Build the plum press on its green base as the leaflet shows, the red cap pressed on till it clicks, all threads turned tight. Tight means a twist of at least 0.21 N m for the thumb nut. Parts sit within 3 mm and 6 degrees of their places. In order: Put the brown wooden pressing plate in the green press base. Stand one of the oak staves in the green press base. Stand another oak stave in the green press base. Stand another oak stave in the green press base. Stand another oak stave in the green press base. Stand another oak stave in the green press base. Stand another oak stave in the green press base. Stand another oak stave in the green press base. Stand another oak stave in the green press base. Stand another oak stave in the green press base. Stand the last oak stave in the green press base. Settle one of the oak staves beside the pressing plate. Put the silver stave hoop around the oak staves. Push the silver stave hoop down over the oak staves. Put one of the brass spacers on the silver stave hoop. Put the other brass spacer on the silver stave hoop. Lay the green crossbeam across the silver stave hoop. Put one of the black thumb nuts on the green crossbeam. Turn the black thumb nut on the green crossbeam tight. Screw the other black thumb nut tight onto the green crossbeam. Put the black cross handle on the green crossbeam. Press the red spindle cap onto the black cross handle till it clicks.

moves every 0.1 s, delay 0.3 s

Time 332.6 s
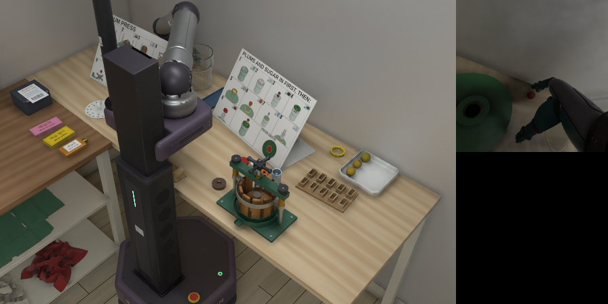C543 R455842758498599489588507546096t515488623i524606624m507606625r490541566l479539560e465739681

hold
hold
Rt500511501i500488501m500489500
Rt500512501
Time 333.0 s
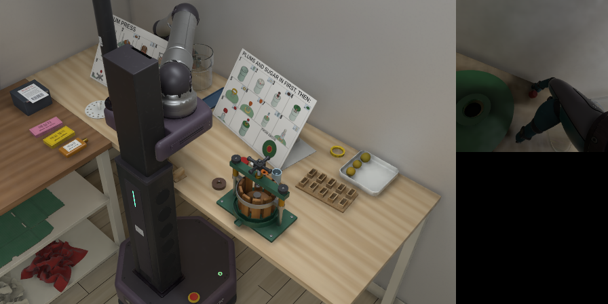C543 R455843757498599489588507546096t515488623i524606624m507606625r490541566l479539560e465740681

Rt500514501i500488500m500489500
Rt500512500i500490500m500488500
Rt500513500i500488500m500488500
Rt500513500i500488500m500488500
Rt500512500i500489500m500488500
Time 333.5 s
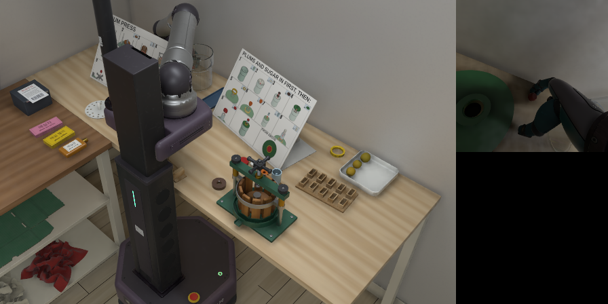C543 R455843757498599489588507546073t515503624i524590625m507592626r490541566l479539560e465740681

Rt500510500i500489500m500488500
Rt500508500i500495500m500494500
Rt500502500i500495500m500495500
Rt500503500
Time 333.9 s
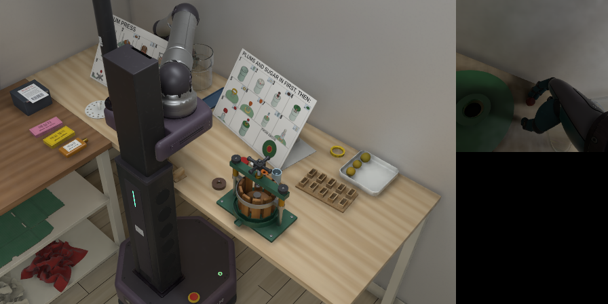C543 R455843757498599489588507546043t515518624i524576626m507576626r490541566l479539560e465740681

Rt500503499i500496499m500496499
Rt500502500i500499500m500499500
hold
hold
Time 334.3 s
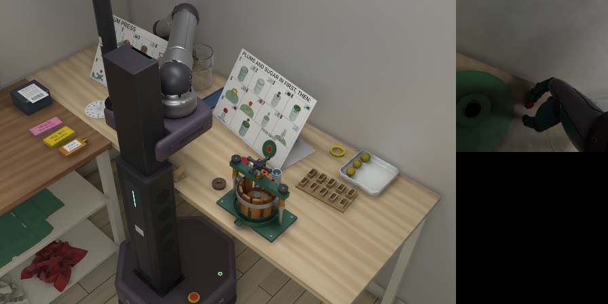C543 R455843757498599489588507546034t515522624i524571625m507571625r490541566l479539560e465740681

hold
R500500499
hold
hold
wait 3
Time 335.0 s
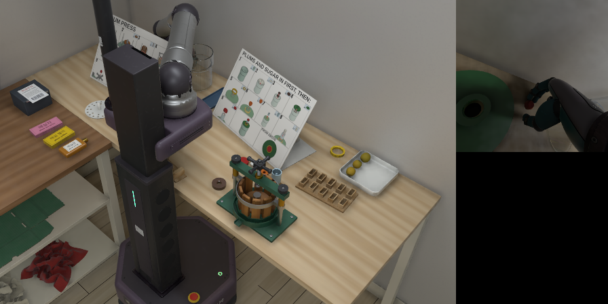C543 R455844758498599489588507546033t515523624i524571626m507571626r490541566l479539560e465740681

hold
hold
R501500499
hold
hold
hold
R500500498i500501500
hold
hold
hold
Ri500501500
hold
Ri500502500
hold
R500500499
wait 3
R503501499501501499500
R505501500501501497500i500502501
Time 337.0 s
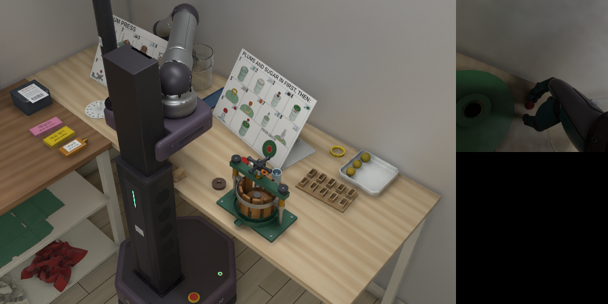C543 R455844758498599490588507546033t515523624i524570625m507571626r490541566l479539560e464740681

hold
R503501500501500498500
hold
Ri501504501
Ri501505501
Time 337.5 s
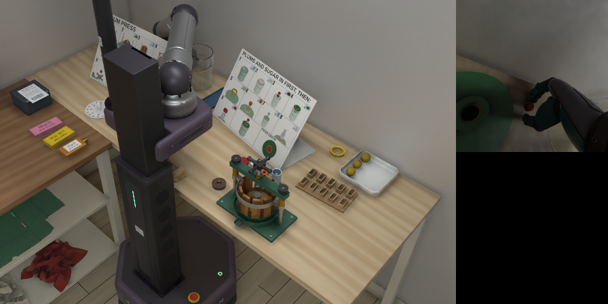C543 R457844758500600491589504546032t515523624i523569625m507571626r490541566l479539560e464741681

hold
Rt500505500i501498501m500494500
Ri500496501
Rt500505500i500495500m500494500
Rt500505500i500493500m500494500
Rt500505500i500493500m500494500
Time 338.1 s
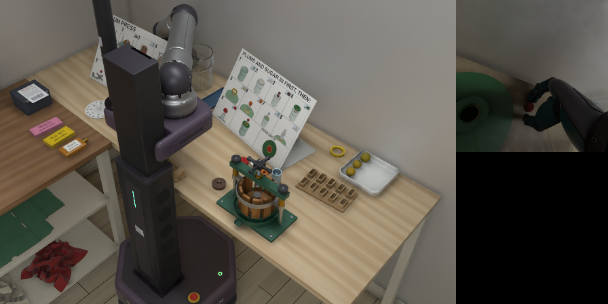C543 R457844758501600491589503546028t515525624i524568626m507568626r490541566l479539560e464741681

Ri500493500m500494500
Rt500499500i500492499m500499499
Rt500505498i500495498m500496498
Rt501515496i499493498m499493497r500500498l500500498
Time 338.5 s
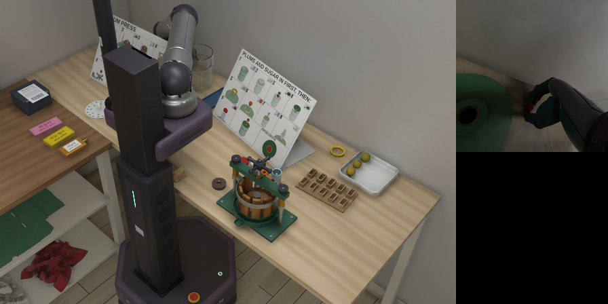C543 R457844758501600491589503546018t515530625i524562626m507562626r490541566l479539560e464741681

Rt502524492i498491496m499490496r500500497
Rt503526491i497489496m499489495l501500497
Rm499488495r500500497
Rt503523492i497488496r500500497l501501497
